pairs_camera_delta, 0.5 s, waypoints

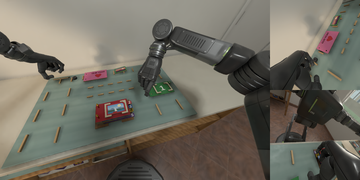R 70 -3 407, 0 70 71, -47 63 -62, 41, tips 15 9 117, 15 85 118, 6 43 74, -10 40 66, -22 39 59. L -408 -75 472, -3 73 68, -25 65 -72, 18, tips 16 -23 107, 17 -69 108, 6 -44 74, -10 -40 66, -22 -39 60. Base. Head 0 36. Camera 420, 0 -66 -75

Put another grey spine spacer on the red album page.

R: position x=+0 y=+0 z=+0 grip=+1 thumb thumb_x=+0 thumb_y=+0 thumb_z=+0 index index_x=+0 index_y=+0 index_z=+0 middle middle_x=+0 middle_y=+0 middle_z=+0 ring ring_x=+0 ring_y=+0 ring_z=+0 little little_x=+0 little_y=+0 little_z=-1 | L: position x=-117 y=-16 z=+104 rotation rx=-4.4 ry=-19.5 rz=-20.7 grip=-2 thumb thumb_x=+0 thumb_y=-1 thumb_z=-1 index index_x=+0 index_y=+0 index_z=+0 middle middle_x=+0 middle_y=+0 middle_z=+0 ring ring_x=+1 ring_y=+0 ring_z=+0 little little_x=+0 little_y=+0 little_z=+0 | base forward=+0 left=+0 turn_left=+0.0
